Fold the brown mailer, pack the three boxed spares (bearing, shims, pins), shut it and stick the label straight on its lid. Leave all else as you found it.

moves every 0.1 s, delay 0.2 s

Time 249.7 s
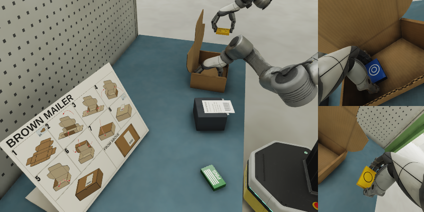C539 R587632579501600500404500529065t512508634i525589635m506589635r489590631e678568629 L560664505502600508596500472086t510501634i525398635m506398636r489397632e603605407

Rt500522498
Rt500522498
Rt500522498
Rt500522498
Rt500522498
Rt499522498
Rt499522498
Rt499522498
Rt499522498 L500498499
Rt499522498
Rt499522498
Rt499522498
Rt499522498
Rt499522498 L501488499
Rt499522498 L501469499
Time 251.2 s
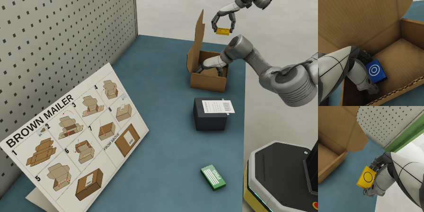C539 R587632579501600500404500529065t512508634i525589635m506589635r489590631e678568629 L560664505502600508596500472089t510502634i525396635m506397636r489396632e603605407

Rt499522498 L500455495e487483494
Rt499522498 L501451488500501500500e486478487
Rt499522498 L502455477499503500500m500499500
Rt499522498 L503462463499504500500
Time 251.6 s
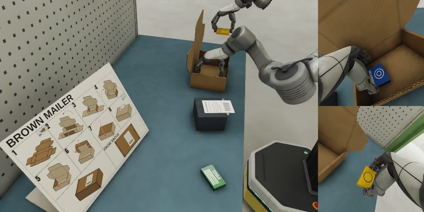C539 R587632579501600500404500529065t512508634i525589635m506589635r489590631e678568629 L560652504502600508596501472089t510502634i525396635m506397636r489396632e601601405

Rt499522498r501497500 L503467453499505500500t500501500r500499500
Rt499522498 L503471448500506500500e506471448
R500492488501499500500t499522498 L502474446500507500500i500499500m500499500r500499500
R497482471t499522498 L501478445499507500500
